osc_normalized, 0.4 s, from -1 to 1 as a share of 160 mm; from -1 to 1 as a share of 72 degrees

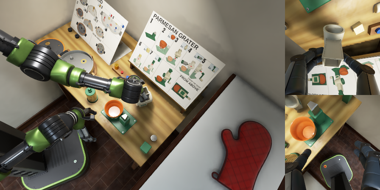R 396 -140 125, 39 -16 -91, -35 -93 2, 112, tips 0 -65 146, 12 64 147, -12 63 147. L 679 -68 141, 42 -2 -91, 6 100 1, 39, tips 0 28 145, 12 -28 146, -12 -28 146. Camera 442 -413 961, 25 37 -90, 92 -38 10

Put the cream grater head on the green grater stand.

[0.000, 0.000, 0.000, 0.000, 0.000, 0.000, -0.77, 0.000, 0.000, 0.000, 0.000, 0.000, 0.000, 0.000, 0.000, 0.000, -0.006, 0.000, 0.130, 0.000, 0.001, -0.011, 0.64, 0.000, -0.094, -0.042, 0.000, 0.078, -0.033, 0.000, 0.077, -0.034]
